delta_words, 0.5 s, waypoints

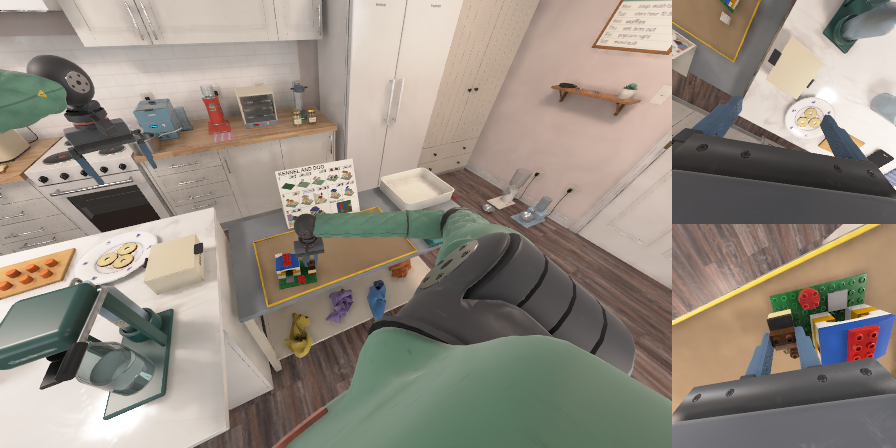R -101 753 564, 0 100 0, -97 0 -24, 31. L -562 314 536, 0 100 0, -71 0 -70, 110. Camera 847, 0 69 73, 100 0 0

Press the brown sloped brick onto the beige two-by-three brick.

R down 1 tipaway 0 open 15 L up 1 near 1
